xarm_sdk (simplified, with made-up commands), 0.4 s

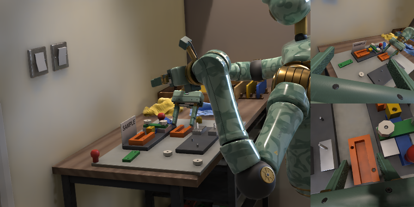R 552 -97 900, 1 63 -78, 100 -2 0, 58. L 423 294 1134, 76 -60 -27, -62 -78 0, 110. Base. Camera -116 1630 1394, 40 -89 -22, -92 -40 -7
right.set_servo_cartesian([551.7, -96.7, 900.1, 179.7, -39.1, 89.1])
right.set_gripper_position(445)
left.set_servo_cartesian([423.2, 293.8, 1134.4, -179.3, -74.4, -39.0])
left.set_gripper_position(850)
base.move(0.0, 0.0, 0.0)

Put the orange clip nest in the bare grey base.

right.set_servo_cartesian([552.5, -95.2, 893.4, 179.6, -39.1, 89.1])
left.set_servo_cartesian([423.0, 293.7, 1134.5, -179.2, -74.4, -39.1])
base.move(0.0, 0.1, 0.0)
